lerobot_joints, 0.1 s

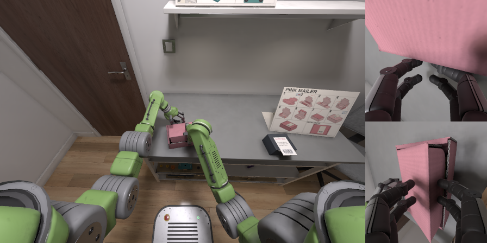R joints -23 -26 62 87 29 -112 -131, 517 -47 108, 53 8 -84, -83 -13 -54, 39, tips 18 -27 146, 18 28 146, -18 28 147, -18 -28 147. L joints -5 32 42 17 64 -104 -44, 655 14 51, 3 -53 -85, -15 84 -53, 13, tips 18 15 147, 18 -14 146, -18 -15 146, -18 14 146. Torso joints 663. Base. Head 0 50. Camera 110 0 705, 64 0 -77, 0 -100 0
{"right_j1.pos": -23.4, "right_j2.pos": -26.3, "right_j3.pos": 62.3, "right_j4.pos": 87.2, "right_j5.pos": 28.5, "right_j6.pos": -111.7, "right_j7.pos": -131.5, "right_grip.pos": 31, "right_thumb_x.pos": 18.2, "right_thumb_y.pos": -27.5, "right_thumb_z.pos": 146.3, "right_index_x.pos": 18.4, "right_index_y.pos": 27.8, "right_index_z.pos": 146.3, "right_middle_x.pos": -18.4, "right_middle_y.pos": 28.5, "right_middle_z.pos": 146.7, "right_ring_x.pos": -18.4, "right_ring_y.pos": -27.8, "right_ring_z.pos": 146.6, "left_j1.pos": -5.1, "left_j2.pos": 31.9, "left_j3.pos": 42.3, "left_j4.pos": 16.9, "left_j5.pos": 64.4, "left_j6.pos": -104.2, "left_j7.pos": -43.7, "left_grip.pos": 10, "left_thumb_x.pos": 18.1, "left_thumb_y.pos": 14.9, "left_thumb_z.pos": 146.8, "left_index_x.pos": 18.4, "left_index_y.pos": -14.3, "left_index_z.pos": 146.5, "left_middle_x.pos": -18.4, "left_middle_y.pos": -14.7, "left_middle_z.pos": 146.4, "left_ring_x.pos": -18.4, "left_ring_y.pos": 14.3, "left_ring_z.pos": 146.3, "t1.pos": 663.0, "forward.pos": 0.0, "left.pos": 0.0, "turn_left.pos": 0.0, "pan.pos": -0.1, "tilt.pos": 50.0}

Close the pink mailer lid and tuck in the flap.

{"right_j1.pos": -24.2, "right_j2.pos": -28.6, "right_j3.pos": 59.3, "right_j4.pos": 91.0, "right_j5.pos": 24.5, "right_j6.pos": -105.6, "right_j7.pos": -133.6, "right_grip.pos": 29, "right_thumb_x.pos": 18.2, "right_thumb_y.pos": -27.6, "right_thumb_z.pos": 146.3, "right_index_x.pos": 18.4, "right_index_y.pos": 25.5, "right_index_z.pos": 146.2, "right_middle_x.pos": -18.4, "right_middle_y.pos": 26.1, "right_middle_z.pos": 146.7, "right_ring_x.pos": -18.4, "right_ring_y.pos": -28.6, "right_ring_z.pos": 146.7, "left_j1.pos": -5.3, "left_j2.pos": 31.6, "left_j3.pos": 42.7, "left_j4.pos": 17.0, "left_j5.pos": 64.5, "left_j6.pos": -104.3, "left_j7.pos": -43.4, "left_grip.pos": 11, "left_thumb_x.pos": 18.4, "left_thumb_y.pos": 14.7, "left_thumb_z.pos": 146.8, "left_index_x.pos": 18.4, "left_index_y.pos": -15.2, "left_index_z.pos": 146.7, "left_middle_x.pos": -18.4, "left_middle_y.pos": -15.0, "left_middle_z.pos": 146.6, "left_ring_x.pos": -18.4, "left_ring_y.pos": 14.6, "left_ring_z.pos": 146.4, "t1.pos": 662.9, "forward.pos": 0.0, "left.pos": 0.0, "turn_left.pos": 0.0, "pan.pos": -0.1, "tilt.pos": 50.0}
